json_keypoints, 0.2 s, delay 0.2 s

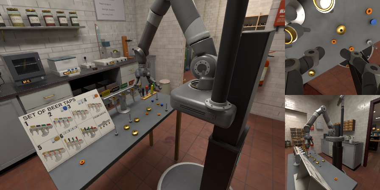R 501 1 995, 0 1 -100, -58 -82 -1, 32, tips 0 -29 176, 30 124 157, 0 27 178, -30 124 157. Base. Camera -190 668 1392, 66 -62 -42, -70 -71 -6
{"arm": {"points": [500.4, 0.8, 1115.4, 516.0, 22.8, 995.6, 485.7, -19.9, 995.2], "thumb": [0.0, -28.9, 175.9], "index": [30.3, 124.2, 157.3], "middle": [0.0, 26.8, 177.7], "ring": [-30.3, 124.1, 157.3]}, "base": [0.0, 0.0, 0.000]}

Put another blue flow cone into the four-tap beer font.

{"arm": {"points": [484.4, -73.4, 1062.4, 496.8, -50.6, 942.4, 472.5, -96.9, 942.4], "thumb": [0.0, -28.4, 175.8], "index": [30.3, 124.4, 157.0], "middle": [0.0, 27.5, 177.6], "ring": [-30.3, 124.4, 157.0]}}
